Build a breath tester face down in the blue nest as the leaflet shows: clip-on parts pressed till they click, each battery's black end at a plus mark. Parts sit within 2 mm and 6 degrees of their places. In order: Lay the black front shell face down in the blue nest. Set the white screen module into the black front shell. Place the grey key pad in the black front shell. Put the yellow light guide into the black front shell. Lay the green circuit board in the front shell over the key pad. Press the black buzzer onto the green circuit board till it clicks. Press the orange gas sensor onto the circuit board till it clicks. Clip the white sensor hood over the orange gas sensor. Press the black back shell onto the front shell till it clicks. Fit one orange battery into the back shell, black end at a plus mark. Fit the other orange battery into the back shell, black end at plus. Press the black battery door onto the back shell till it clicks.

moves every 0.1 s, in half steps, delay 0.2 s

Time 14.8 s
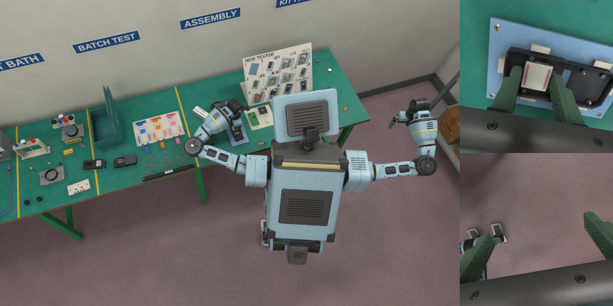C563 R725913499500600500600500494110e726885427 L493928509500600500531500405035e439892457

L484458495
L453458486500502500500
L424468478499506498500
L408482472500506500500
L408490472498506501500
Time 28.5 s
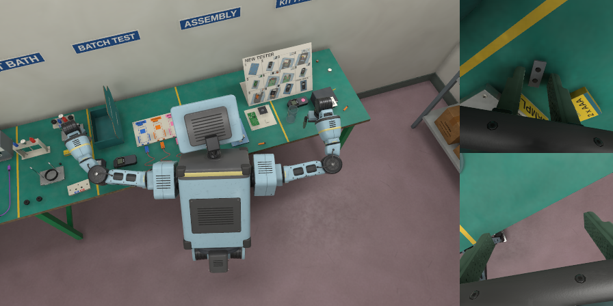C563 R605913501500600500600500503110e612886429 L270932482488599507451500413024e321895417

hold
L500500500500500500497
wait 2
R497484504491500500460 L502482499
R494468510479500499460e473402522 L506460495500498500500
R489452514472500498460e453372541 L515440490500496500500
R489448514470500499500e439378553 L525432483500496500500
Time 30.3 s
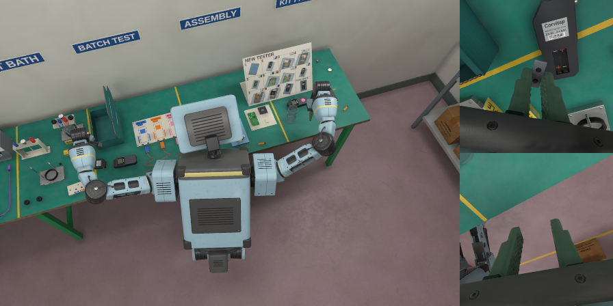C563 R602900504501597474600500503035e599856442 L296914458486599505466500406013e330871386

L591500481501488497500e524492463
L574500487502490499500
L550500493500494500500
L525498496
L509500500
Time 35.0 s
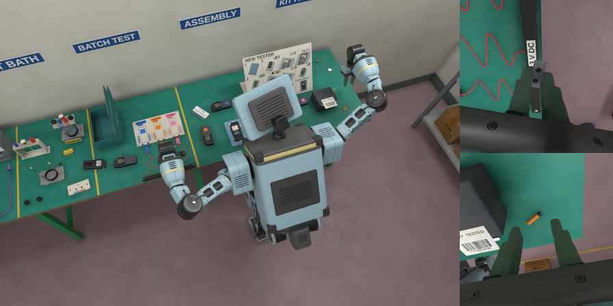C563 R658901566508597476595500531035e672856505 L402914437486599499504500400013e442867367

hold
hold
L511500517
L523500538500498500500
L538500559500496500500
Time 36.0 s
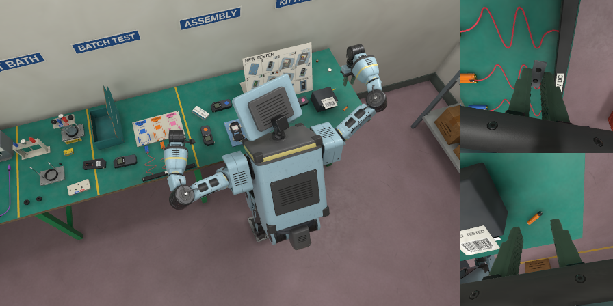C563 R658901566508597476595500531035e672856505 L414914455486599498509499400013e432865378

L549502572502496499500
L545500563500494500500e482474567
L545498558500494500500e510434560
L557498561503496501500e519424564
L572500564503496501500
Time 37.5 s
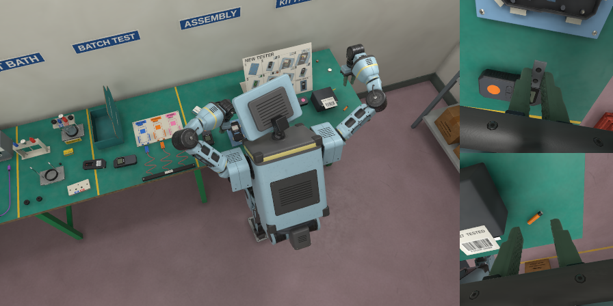C563 R658900566508597476595500531035e672856505 L477914496486599496527500404013e435840439

L569538521e514532587
L541540515500498500500e496546569
L517528507e492538542
L504512503
L501502502502500499500
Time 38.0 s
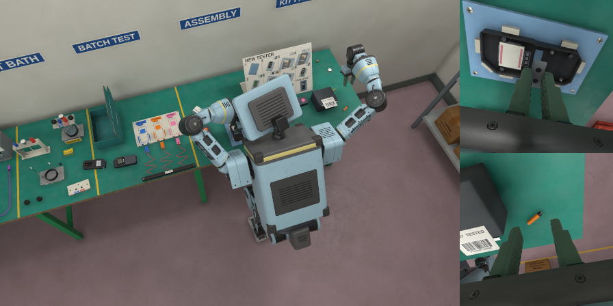C563 R658901566508597476595500531035e672856505 L495922500486599495531500405013e439847462

hold
hold
L497510499e492514506
L497524499e485530514
L497528499500498500500e487530515
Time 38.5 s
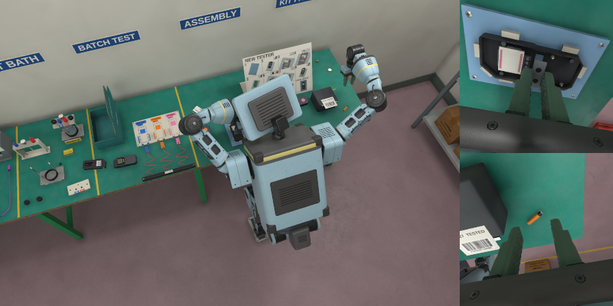C563 R658901566508597476595500531035e672856505 L495923501487599496531500405013e439849464

L497520499
L500510500
hold
hold
L500500500
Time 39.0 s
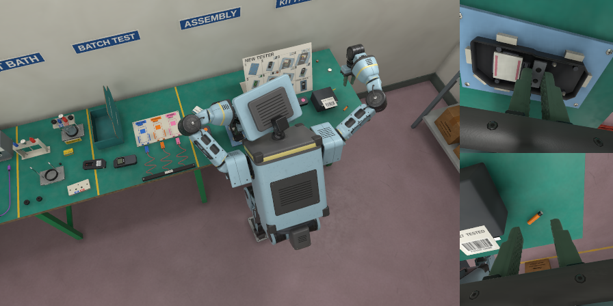C563 R658901566508597476595500531035e672856505 L494928501487599496532500405013e436854467

hold
hold
hold
L498500501
hold
hold
hold
L500500500500500500504
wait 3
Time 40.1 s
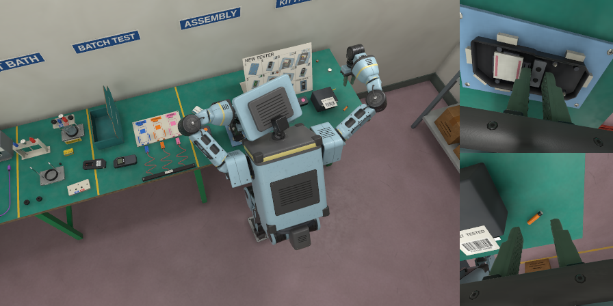C563 R658901566508597476595500531035e672856505 L494928501487599496532500405017e436854467

R495504507500498500500 L500492500
R484510526500492500500e471480519 L497474499
R475524544500486500500e457478535 L487454497499494498504
R470544553500484500500 L468438489501484497500
R471566550500484500500 L448430481501476497500
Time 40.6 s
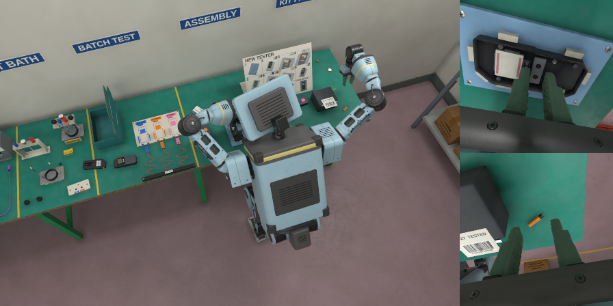C563 R657902568508597476594500533035e669855507 L494925501487599496532501405017e436853466

R479578535502488499500 L432434476502468495500e454510418
R488574521502494499500 L422440474504462494500e451522415
R494556510500496500500 L419440471504462496500e458524416
R496534506 L417440472503462496500
L418442474503462496500
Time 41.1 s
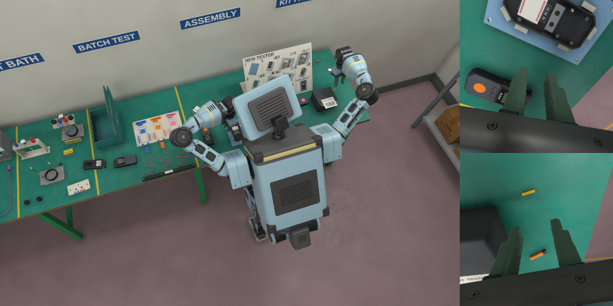C563 R651919579512596476590500544035e662858517 L479908496493600495554500416021e426854447

L418442474504460496500
L418442474505460497500
L423446476504464498500
L439456481504472498500e498504461
R500502500 L456468488502480499500e504492469
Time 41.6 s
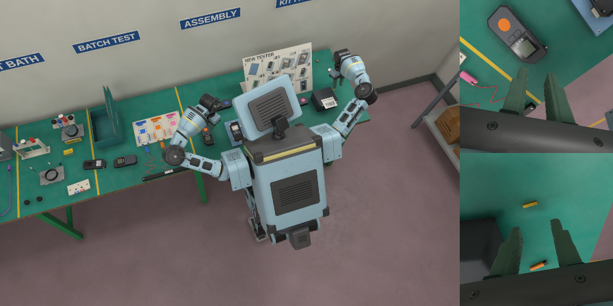C563 R650923580512596476589500545035e662859518 L457892488499600498580500440021e419860427

L474480493501488502500e506490481
L487492497501494502500e504494491
L496498500
hold
hold
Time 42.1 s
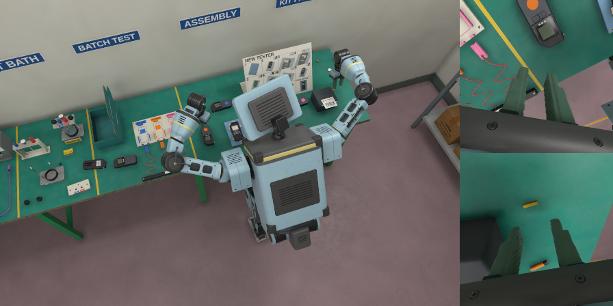C563 R650923579512596476589500545035e662859518 L446885485501600500589500454021e419860420

R496518502502494499500
R493536504502488499500
R495538503501490502500 L500500500
R496530502501494502500
R498524501
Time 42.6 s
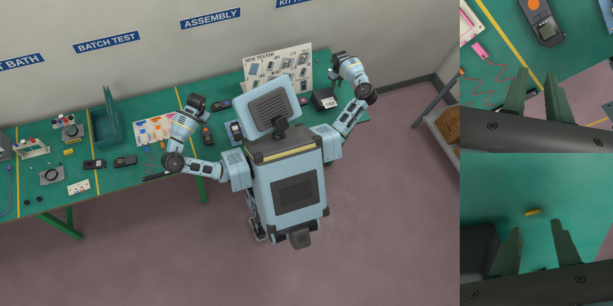C563 R649928580513597478587500550035e663860519 L446885485500600500589500454021e419860420

R500520500
R500512500
hold
hold
hold
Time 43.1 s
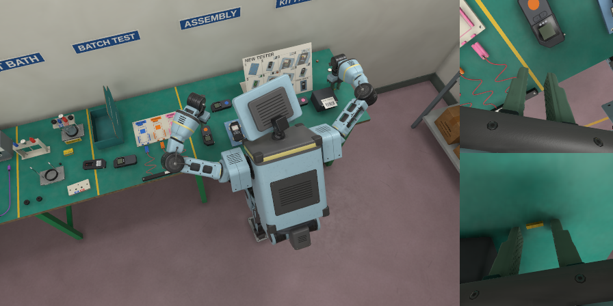C563 R649933580513597478586500551035e663863520 L446885485500600500589500454021e419860420

hold
hold
R500502500
hold
R500504500
hold
R500500500
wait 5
R500498500
R501496502497500499500
hold
hold
hold
R500500500500500500482
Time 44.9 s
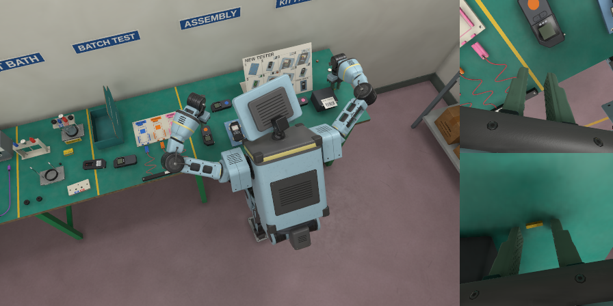C563 R649933580513596477586500551035e663863520 L446885485500600500589500454021e419860420

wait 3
R500500500500500500497
hold
hold
R499482498
R499462498
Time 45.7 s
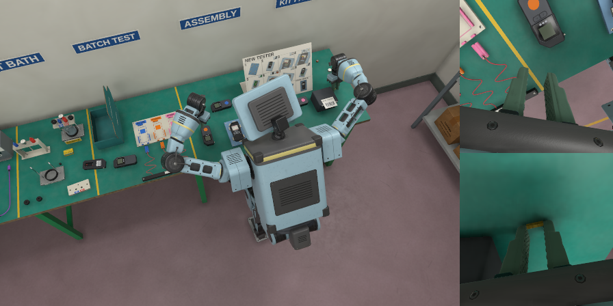C563 R649933580513596477586500551019e662863520 L446885485500600500589500454021e419860420

R496440497
R496426496
R495416494
R490412489500500500500
R479418477
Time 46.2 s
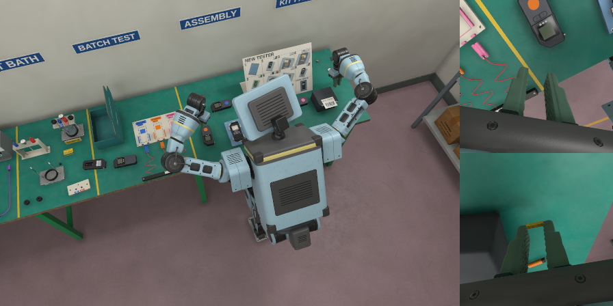C563 R649918580513596477586500551019e662859518 L446885485500600500589500454021e419860420

R469434464
R468456462
R474478470
R487492484
R496498496
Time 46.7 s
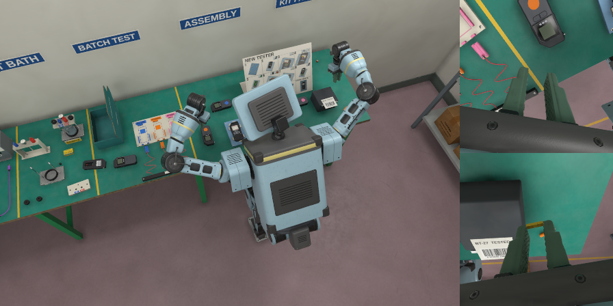C563 R642901572514597478586500551019e661851513 L446885485500600500589500454021e419860420

hold
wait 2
B500501500
B500503500
B500506500
B500509500
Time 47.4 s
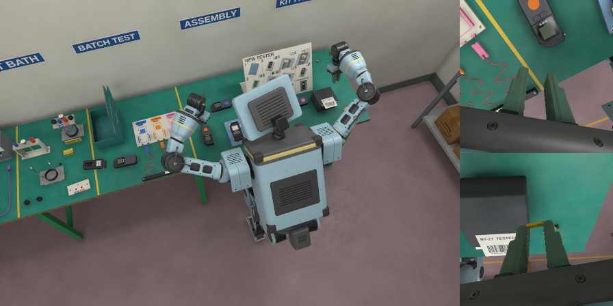C563 R641901571513596477586500551019e661850512 L446884485500600500589500454021e419860420

B500511500
B500513500
B500515500
B500517500
B500520500
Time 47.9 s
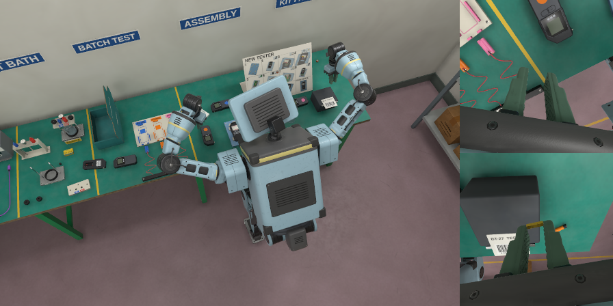C563 R635901569513596477586500551019e656850510 L441884483500600500589500454021e414860419

B500522500
B500524500
B500526500
B500528500
B500529500
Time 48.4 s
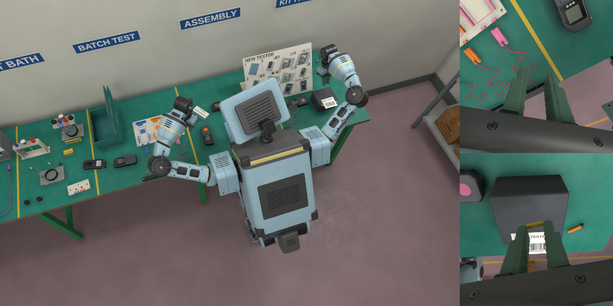C563 R624901566513596477586500551019e646850507 L430885480500600500589500454021e404860415

B500530500
B500532500
B500534500
B500535500
B500536500
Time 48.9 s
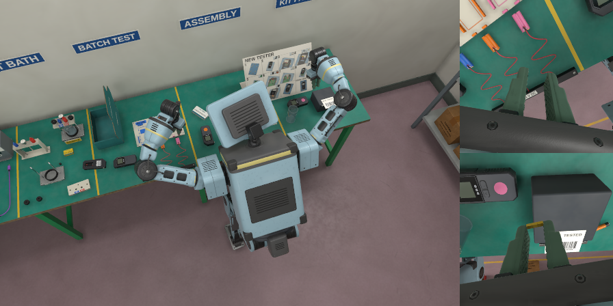C563 R609901561513596477586500551019e630850502 L414884475500600500589500454021e388860410

B501537500
B501538500
B500539500
B500540499
B500540499
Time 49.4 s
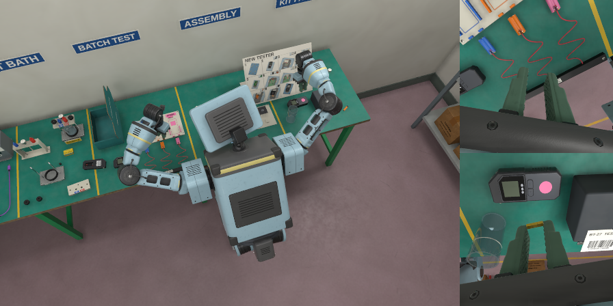C563 R589901555513596477586500551019e612850496 L395885469500600500589500454021e369860404

B500540500
B500540501
B500540500
B500540500
B500540500
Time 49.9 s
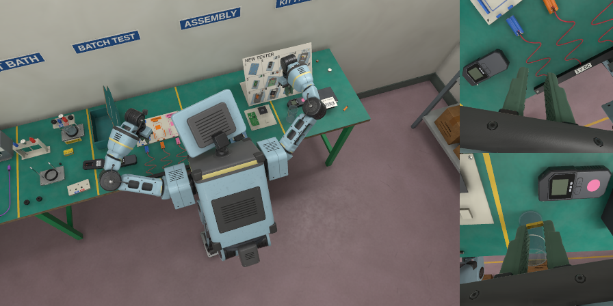C563 R568901548513596477586500551019e591850489 L374885462500600500589500454021e349860398

B500540500
B500539500
B500538500
B500537500
B500536499
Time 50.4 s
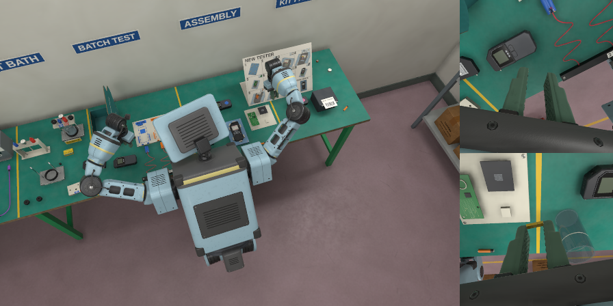C563 R548900541513596477586500551019e570850482 L353885455500600500589500454021e328860391

B500535500
B500534500
B500532500
B500531500
B500529500
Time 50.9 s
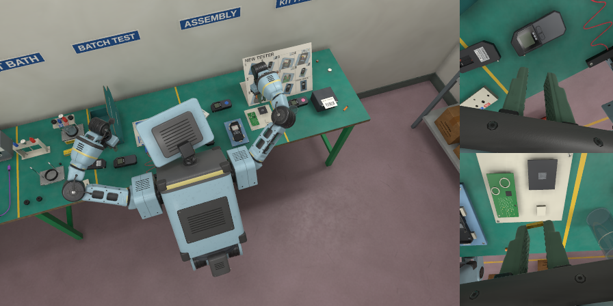C563 R530900535513596477586500551019e552850476 L335885450500600500589500454021e309860385

B500528500
B500526500
B501524500
B501521500
B500519500
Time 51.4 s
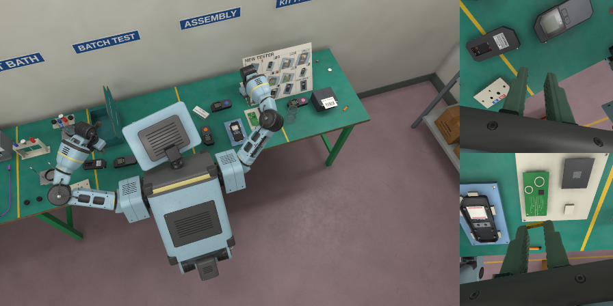C563 R515900530513596477586500551019e537850471 L320885445500600500589500454021e294860380

B500517500
B500516500
B500513500
B500511500
B500508500
